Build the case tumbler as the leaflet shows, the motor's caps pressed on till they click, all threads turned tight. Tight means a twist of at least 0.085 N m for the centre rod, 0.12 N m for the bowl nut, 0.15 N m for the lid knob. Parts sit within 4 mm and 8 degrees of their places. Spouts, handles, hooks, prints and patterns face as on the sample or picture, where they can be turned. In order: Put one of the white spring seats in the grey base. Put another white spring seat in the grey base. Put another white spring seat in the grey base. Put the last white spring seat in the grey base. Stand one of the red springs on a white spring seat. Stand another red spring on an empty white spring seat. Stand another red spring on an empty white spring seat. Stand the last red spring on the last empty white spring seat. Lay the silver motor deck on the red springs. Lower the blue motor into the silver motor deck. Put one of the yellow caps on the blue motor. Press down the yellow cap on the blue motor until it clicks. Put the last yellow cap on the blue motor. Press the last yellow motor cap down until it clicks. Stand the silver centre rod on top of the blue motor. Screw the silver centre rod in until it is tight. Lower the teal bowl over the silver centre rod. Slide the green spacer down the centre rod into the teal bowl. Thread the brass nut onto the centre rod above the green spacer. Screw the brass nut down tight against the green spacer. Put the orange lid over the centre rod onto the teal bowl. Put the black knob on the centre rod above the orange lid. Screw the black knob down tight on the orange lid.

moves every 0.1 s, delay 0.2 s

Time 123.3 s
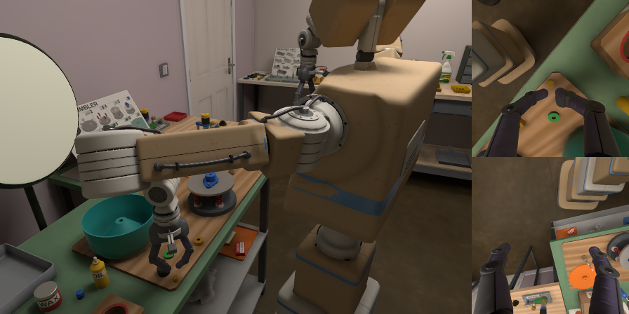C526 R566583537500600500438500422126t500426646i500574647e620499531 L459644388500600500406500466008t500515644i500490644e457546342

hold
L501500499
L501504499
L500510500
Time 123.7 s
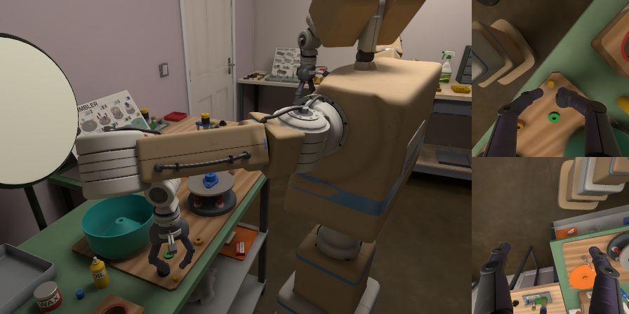C526 R566583537500600500438500422126t500426646i500574647e620499531 L459644388500600500406500466023t500520646i500481646e457547342

L500514500
L501516499
L501513499
L501507500t500495500i500505500
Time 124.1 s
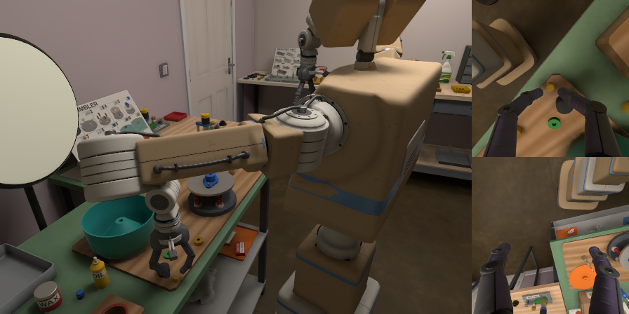C526 R566583537500600500438500422126t500426646i500574647e620499531 L459650388500600500406500466023t500520646i500480646e457550344

L501503500
L501500500t500495500
Lt500495500i500505500
Lt500495500i500505500
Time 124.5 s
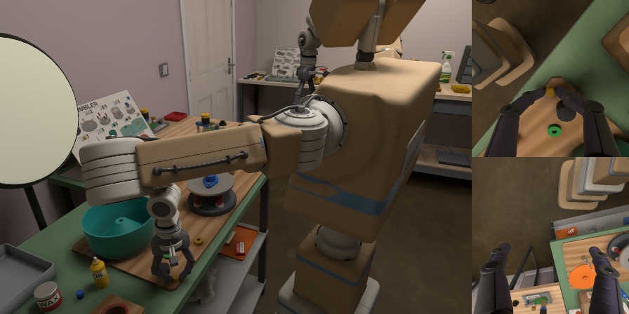C526 R566583537500600500438500422126t500426646i500574647e620499531 L459653388500600500406500466014t500515646i500485647e457551345

Lt500499500i500501500
L501499499500501500500t500497498i500506497
Lt500494497i500511495
L501497500t500491496i500513494
L501490500
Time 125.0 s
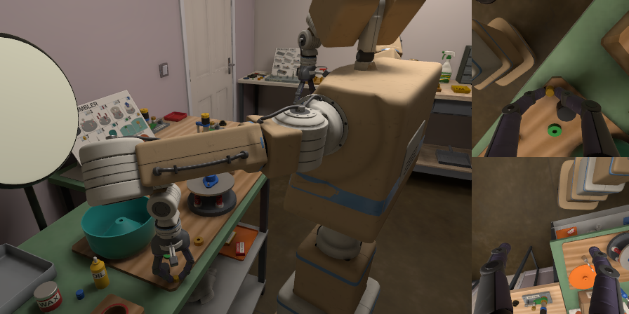C526 R566583537500600500438500422126t500426646i500574647e620499531 L459653388500600500406500467011t500514646i500486646e457551345

L501481501i500511496
L501467504500499500500
L501455508500498500500
L501450512500496500500e500474504
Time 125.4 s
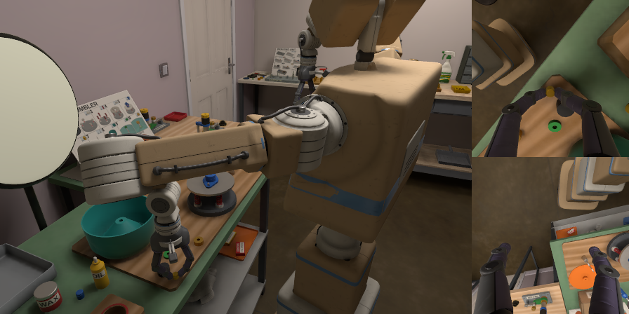C526 R566583537500600500438500422126t500426646i500574647e620499531 L459647389500600500406500467010t500513646i500487646e457547343

L500449515500496500500e500471510
L500455515499496500500e500470513
L501462513499497500500e501473512
L501473509500498499500e502480509
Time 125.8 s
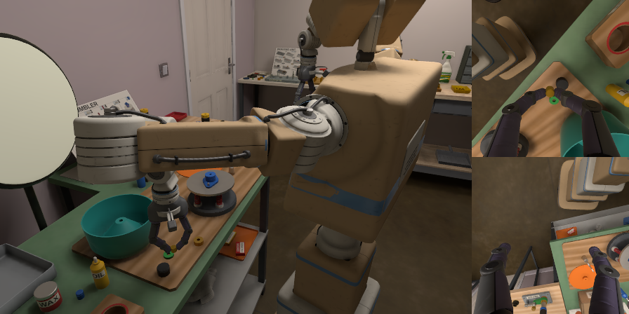C526 R566583537500600500438500422126t500426646i500574647e620500531 L458626394499600501408500462010t500513646i500487646e458536345

L501483505500498499500e502486507
L501492501
hold
hold
